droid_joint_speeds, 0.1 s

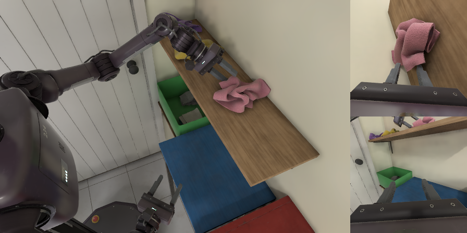R joints 52 65 -125 126 54 -1 41, 394 -79 1048, 74 66 -9, 67 -74 0, 64. L joints 62 31 -28 75 -69 -16 -31, 715 128 1245, 60 -60 -53, -37 38 -85, 40. Torso joints 851. Base. Camera 335 -364 1800, 20 58 -79, 93 -38 -5

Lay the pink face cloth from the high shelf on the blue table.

[0.00, 0.00, 0.00, 0.00, 0.00, 0.00, 0.00, 0.42, -0.05, 0.01, 0.00, 0.02, 0.04, 0.01, -0.02, 0.64, 0.000, 0.000, 0.000, 0.00]
